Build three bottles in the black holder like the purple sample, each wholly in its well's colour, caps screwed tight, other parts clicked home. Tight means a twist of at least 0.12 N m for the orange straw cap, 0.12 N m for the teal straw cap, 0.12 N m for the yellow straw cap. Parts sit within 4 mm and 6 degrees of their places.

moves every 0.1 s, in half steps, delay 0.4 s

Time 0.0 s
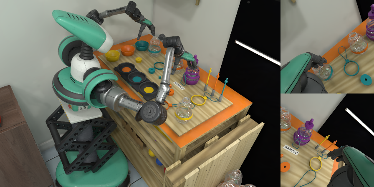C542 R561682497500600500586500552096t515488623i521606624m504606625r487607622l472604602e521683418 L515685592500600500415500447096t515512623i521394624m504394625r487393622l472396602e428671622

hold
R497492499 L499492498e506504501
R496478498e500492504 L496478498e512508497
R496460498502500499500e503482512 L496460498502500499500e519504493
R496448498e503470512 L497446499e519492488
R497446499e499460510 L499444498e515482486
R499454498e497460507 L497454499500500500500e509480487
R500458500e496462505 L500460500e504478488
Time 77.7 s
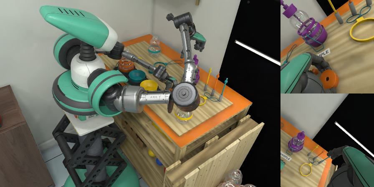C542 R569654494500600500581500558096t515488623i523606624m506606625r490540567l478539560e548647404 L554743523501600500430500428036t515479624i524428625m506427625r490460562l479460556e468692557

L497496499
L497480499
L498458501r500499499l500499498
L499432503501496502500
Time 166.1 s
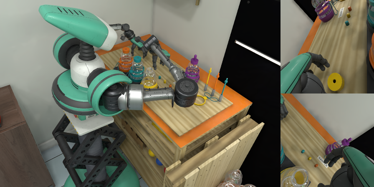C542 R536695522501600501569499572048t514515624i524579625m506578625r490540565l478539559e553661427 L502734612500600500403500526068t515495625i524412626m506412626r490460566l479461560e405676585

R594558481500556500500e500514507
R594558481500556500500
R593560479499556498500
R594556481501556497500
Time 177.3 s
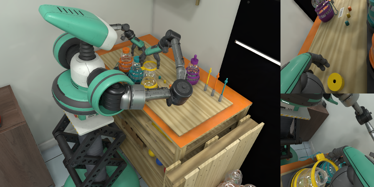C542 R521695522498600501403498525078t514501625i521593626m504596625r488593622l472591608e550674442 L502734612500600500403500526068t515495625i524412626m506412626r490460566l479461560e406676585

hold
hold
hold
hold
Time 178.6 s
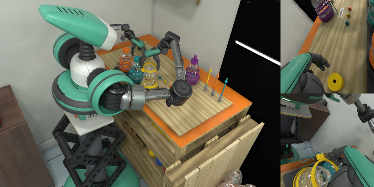C542 R521699522499600498403500525078t515501625i521593626m503596625r488593622l472591608e550675442 L502734612500600500403500526068t515495625i524412626m506412626r490460566l479461560e406676585

R500540500
R500528500
R500514500
hold
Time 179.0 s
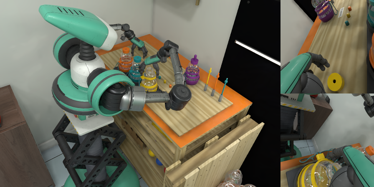C542 R521711522500600497403501525078t515501625i521593626m503596625r488593622l472591608e550681440 L502734612500600500403500526068t515495625i524412626m506412626r490460566l479461560e406676585

hold
hold
Rt501523499i499488500m500492500r500496500
Rt500504500i500498500m500499500r500499500
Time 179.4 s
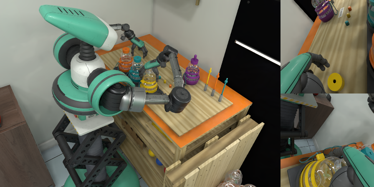C542 R521719522500600497403501525078t515501625i521593626m503596625r488593622l472591608e549683439 L502734612500600500403500526068t515495625i524412626m506412626r490460566l479461560e405676585

Rt500499500i500501500m500501500r500501500l500501500
Rt500499500i500502500m500502500r500502500l500502500
Rt500499500i500502500m500502500r500503500
Rt500499500i500502500m500503500r501503500l500502499
Rt500493500i500506500m500506500r501508500l500508496
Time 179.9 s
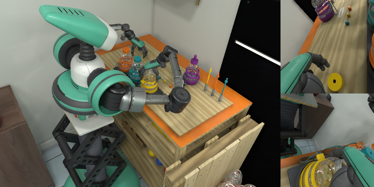C542 R521719522500600497403500525079t515501624i521593626m503596625r487593621l472591608e549683439 L502734612500600500403500526068t515495625i524412626m506412626r490460566l479461560e405676585

Ri500506500m500504500l500511495
Rr500505500
Rm501500500
hold
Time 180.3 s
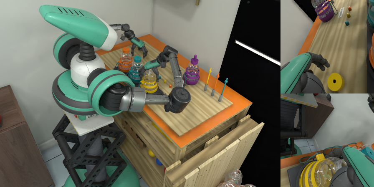C542 R521719522500600497403500525085t515498624i521596626m503599625r487596622l472592608e549683439 L502734612500600500403500526068t515495625i524412626m506412626r490460566l479461560e405676585

hold
Rl500499500
Ri499501500
R498498501
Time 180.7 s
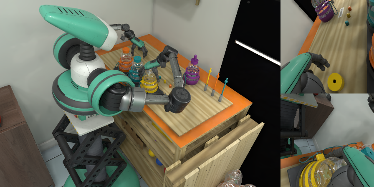C542 R521719522500600497403500525096t515491624i522602625m503603625r488603622l472602604e549683439 L502734612500600500403500526068t515495625i524412626m506412626r490460566l479461560e405676585

R499494506
R499488506503500501500
R499482503504500502500
R500484500504500502500
R500490500504500502500
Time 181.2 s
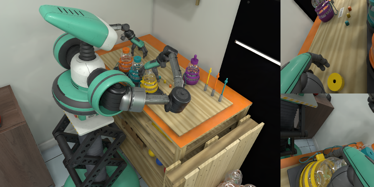C542 R521719522500600497403500525096t515491624i521602626m504603625r488603622l472602603e549683440 L502734612500600500403500526068t515495625i524412626m506412626r490460566l479461560e405676585

hold
hold
Rt500502500m500498500r500498500l500486506
Rt500508500i500496500m500492500r500493500
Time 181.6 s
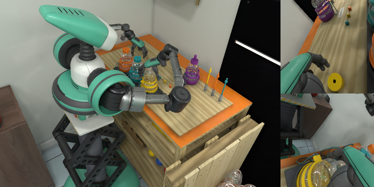C542 R520716523499600500403499525096t515491624i521601626m504603625r488603622l472602603e549683440 L502734612500600500403500526068t515495625i524412626m506412626r490460566l479461560e405676585

Rt500513500i500491500m500488500r500488500
Rt500512500m500488500r500488500
Rt500505500i501495498m500494500r500490500
Rt500505500i501494499m500495500r500495500
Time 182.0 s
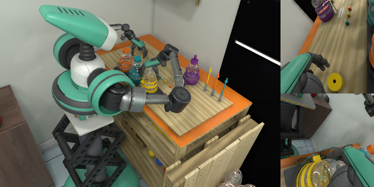C542 R520716523498600501403498525093t515493624i521601626m504602625r488602622l472594607e549683439 L502734612500600500403500526068t515495625i524412626m506412626r490460566l479461560e405676585

Rt500505500i500502500m500499500l500501500
Rt500510500i500500501m500498500r500499500l501500500
Rt500513500i500497501m500496500r500498500l500498500
Ri500495500m500495500l500498500
